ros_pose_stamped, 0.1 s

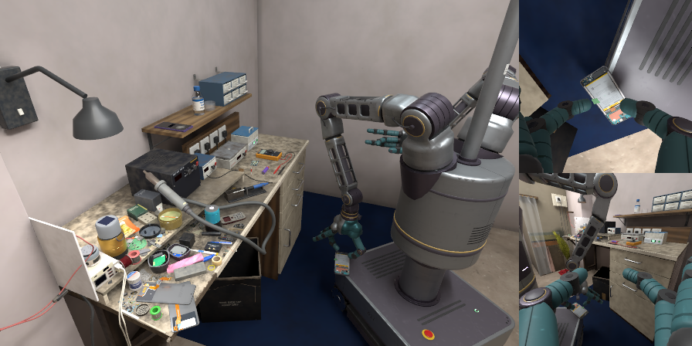R 501 -145 812, 0 100 1, 100 0 0, 74, tips 0 -53 232, 37 161 210, 0 50 235, -37 164 207. L 301 218 343, 0 0 -100, -94 -35 0, 56, tips 0 43 216, 37 -164 207, 0 -41 219, -37 -162 209. Camera -702 1115 1503, 81 -34 -47, -39 -92 -1
right_pose: {position: {x: 0.5006, y: -0.1449, z: 0.8117}, orientation: {x: -0.497, y: -0.497, z: -0.504, w: 0.503}}
right_gripper: {position: 0.0742}
right_thumb: {thumb_x: 0.0000, thumb_y: -0.0530, thumb_z: 0.2318}
right_index: {index_x: 0.0368, index_y: 0.1611, index_z: 0.2095}
right_middle: {middle_x: 0.0000, middle_y: 0.0495, middle_z: 0.2347}
right_ring: {ring_x: -0.0368, ring_y: 0.1642, ring_z: 0.2067}
left_pose: {position: {x: 0.3008, y: 0.2179, z: 0.3435}, orientation: {x: -0.822, y: 0.570, z: 0.002, w: 0.000}}
left_gripper: {position: 0.0558}
left_thumb: {thumb_x: 0.0000, thumb_y: 0.0433, thumb_z: 0.2157}
left_index: {index_x: 0.0368, index_y: -0.1635, index_z: 0.2067}
left_middle: {middle_x: 0.0000, middle_y: -0.0408, middle_z: 0.2186}
left_ring: {ring_x: -0.0368, ring_y: -0.1621, ring_z: 0.2087}

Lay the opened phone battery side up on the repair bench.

right_pose: {position: {x: 0.5004, y: -0.1450, z: 0.8118}, orientation: {x: -0.497, y: -0.497, z: -0.504, w: 0.503}}
right_gripper: {position: 0.0737}
right_thumb: {thumb_x: 0.0000, thumb_y: -0.0525, thumb_z: 0.2317}
right_index: {index_x: 0.0369, index_y: 0.1650, index_z: 0.2057}
right_middle: {middle_x: 0.0000, middle_y: 0.0502, middle_z: 0.2350}
right_ring: {ring_x: -0.0369, ring_y: 0.1644, ring_z: 0.2059}
left_pose: {position: {x: 0.2972, y: 0.2221, z: 0.3474}, orientation: {x: -0.772, y: 0.635, z: 0.004, w: 0.001}}
left_thumb: {thumb_x: 0.0000, thumb_y: 0.0441, thumb_z: 0.2165}
left_index: {index_x: 0.0369, index_y: -0.1637, index_z: 0.2065}
left_middle: {middle_x: 0.0000, middle_y: -0.0406, middle_z: 0.2186}
left_ring: {ring_x: -0.0369, ring_y: -0.1644, ring_z: 0.2065}
